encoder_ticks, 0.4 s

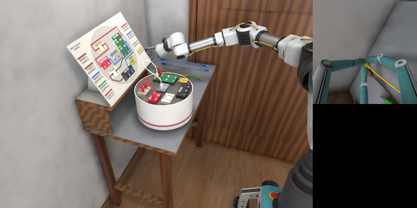R joints 96 53 -104 66 52 -26 -128, 932 -534 805, 80 -12 -59, -58 8 -81, 5, tips 0 -6 197, 9 2 199, -11 4 199. Torso joints 197. Base. Camera 351 764 1553, 29 -73 -61, -94 -32 -7
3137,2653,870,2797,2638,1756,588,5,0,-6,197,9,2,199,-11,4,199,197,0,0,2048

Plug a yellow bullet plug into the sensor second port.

3129,2693,939,2890,2605,1643,812,0,0,0,195,-6,-3,193,4,-2,194,197,0,0,2048
